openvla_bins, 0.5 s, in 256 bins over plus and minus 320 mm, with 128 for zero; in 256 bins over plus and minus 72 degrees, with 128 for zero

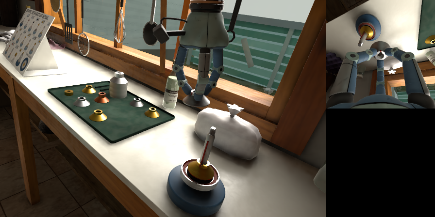R 72 -39 426, -2 89 45, 4 -45 89, 22, tips 0 -19 147, 17 10 147, -17 9 147. Base. Camera 351, 16 -90 -41

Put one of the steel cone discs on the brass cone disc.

141 140 110 130 87 123 13 128 128 128 128 128 128 128 128 128 128 128 128
